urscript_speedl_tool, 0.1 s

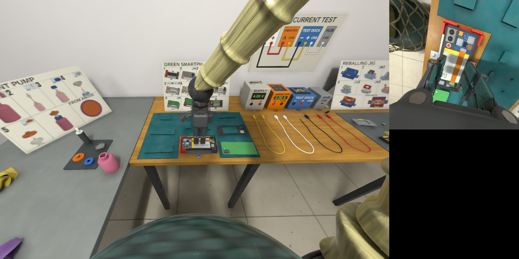R 21 428 414, 0 100 1, -2 -1 100, 45. Head -3 43. Camera 1320, 0 68 73, 100 0 0

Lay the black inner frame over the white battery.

speedl(in_tool([0.010, -0.006, -0.022, 0.05, 0.00, -0.01]), a=5)
rq_move(62)
set_head([0.00, 0.00])
